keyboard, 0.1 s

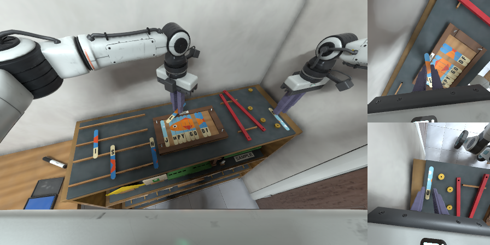R 408 441 380, 0 100 0, -96 0 -27, 26. L -23 418 369, -1 100 0, 83 0 -56, 14. Base. Head 0 54. Camera 491, 0 81 58, 100 0 0

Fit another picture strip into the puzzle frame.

L> d14 f1 s7 q9 x14
